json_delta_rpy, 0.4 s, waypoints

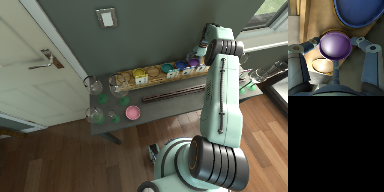R 583 -347 38, -1 0 -100, 100 -10 -1, 85, tips 0 -53 147, 43 24 146, -42 24 146. Base. Head -14 62. Camera 34 195 717, 45 -11 -88, -24 -97 0

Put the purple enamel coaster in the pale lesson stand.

{"arm": {"position": {"x": 0.0, "y": 0.0, "z": -0.6}, "grip": 0.65, "thumb": {"thumb_x": 0.0, "thumb_y": -4.7, "thumb_z": 0.1}, "index": {"index_x": 3.6, "index_y": 2.6, "index_z": 0.1}, "middle": {"middle_x": -3.9, "middle_y": 2.3, "middle_z": 0.1}}, "base": {"forward": 0.1, "left": 0.1, "turn_left": 0.0}, "head": {"pan": 0.1, "tilt": 0.0}}
